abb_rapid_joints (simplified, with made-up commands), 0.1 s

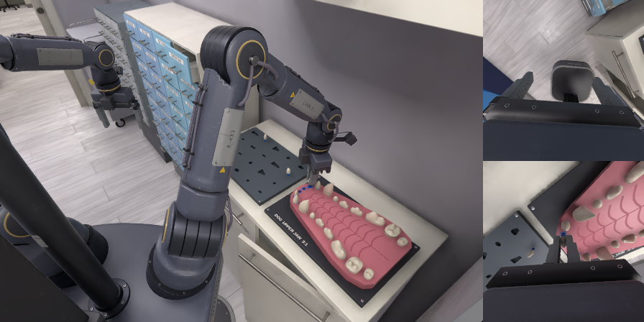R joints -10 26 -63 102 12 50 22, 350 -474 848, 0 0 -100, -97 -24 0, 10. L joints -22 24 -5 93 -18 70 25, 456 134 955, 0 0 -100, 0 -100 0, 110. Torso joints 427. Base. Camera -257 -352 1454, 74 11 -66, 11 -99 -4
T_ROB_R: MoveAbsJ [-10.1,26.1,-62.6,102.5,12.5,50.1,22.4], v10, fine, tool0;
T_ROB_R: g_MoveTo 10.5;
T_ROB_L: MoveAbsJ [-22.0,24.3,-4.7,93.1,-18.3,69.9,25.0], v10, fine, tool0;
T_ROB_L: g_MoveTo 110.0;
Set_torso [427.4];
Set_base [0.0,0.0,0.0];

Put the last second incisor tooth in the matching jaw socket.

T_ROB_R: MoveAbsJ [-9.2,26.6,-61.9,102.8,13.1,49.2,21.9], v40, fine, tool0;
T_ROB_R: g_MoveTo 0.5;
Set_base [0.0,0.1,0.0];
